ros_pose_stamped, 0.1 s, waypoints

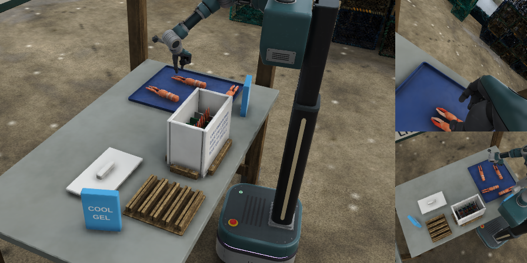R 531 -316 67, -1 1 -100, -24 -97 -1, 22, tips 15 21 125, 15 73 125, 6 43 75, -9 41 66, -21 39 60. Base. Camera -4 1546 1063, 18 -79 -58, -97 -25 4
pose: {position: {x: 0.5309, y: -0.3157, z: 0.0671}, orientation: {x: -0.993, y: 0.119, z: 0.003, w: 0.004}}
gripper: {position: 0.0222}
thumb: {thumb_x: 0.0147, thumb_y: 0.0210, thumb_z: 0.1246}
index: {index_x: 0.0153, index_y: 0.0731, index_z: 0.1252}
middle: {middle_x: 0.0061, middle_y: 0.0434, middle_z: 0.0745}
ring: {ring_x: -0.0095, ring_y: 0.0407, ring_z: 0.0662}
little: {little_x: -0.0214, little_y: 0.0390, little_z: 0.0596}
base: {forward: 0.0000, left: 0.0000, turn_left: 0.000}

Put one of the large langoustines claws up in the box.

pose: {position: {x: 0.5500, y: -0.3107, z: 0.0423}, orientation: {x: -0.993, y: 0.119, z: 0.003, w: 0.004}}
thumb: {thumb_x: 0.0149, thumb_y: 0.0210, thumb_z: 0.1246}
middle: {middle_x: 0.0059, middle_y: 0.0435, middle_z: 0.0741}
ring: {ring_x: -0.0095, ring_y: 0.0408, ring_z: 0.0657}
little: {little_x: -0.0215, little_y: 0.0393, little_z: 0.0592}
base: {forward: 0.0002, left: 0.0003, turn_left: 0.000}
